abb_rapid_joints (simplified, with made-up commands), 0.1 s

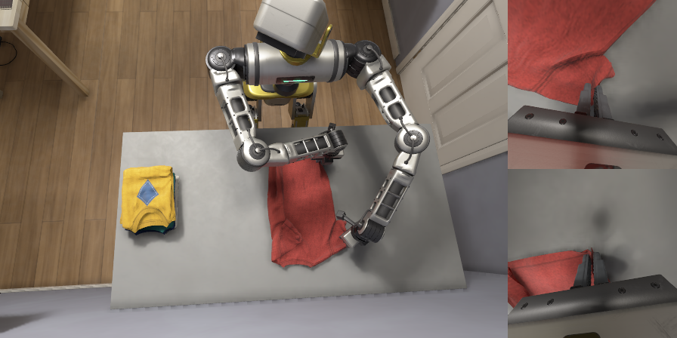R joints 85 -11 -104 92 -95 77 -74, 283 132 814, 0 1 -100, 2 100 1, 7. L joints 92 22 -117 57 -74 69 -116, 577 197 814, 1 0 -100, -54 84 0, 8. Torso joints 361. Base. Camera 594 -195 1902, -26 6 -96, 8 100 4
T_ROB_R: MoveAbsJ [85.3,-11.2,-103.6,92.4,-95.1,77.1,-73.9], v10, fine, tool0;
T_ROB_R: g_MoveTo 6.7;
T_ROB_L: MoveAbsJ [92.4,22.4,-117.1,57.0,-73.6,69.2,-116.4], v10, fine, tool0;
T_ROB_L: g_MoveTo 7.6;
Set_torso [361.3];
Set_base [0.0,0.0,0.0];

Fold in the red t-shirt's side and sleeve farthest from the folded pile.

T_ROB_R: MoveAbsJ [85.3,-10.9,-104.1,92.9,-95.5,77.1,-73.6], v30, fine, tool0;
T_ROB_R: g_MoveTo 1.7;
T_ROB_L: MoveAbsJ [91.8,21.8,-117.0,55.9,-73.4,69.2,-116.7], v50, fine, tool0;
T_ROB_L: g_MoveTo 8.2;
Set_base [-0.1,0.0,0.0];
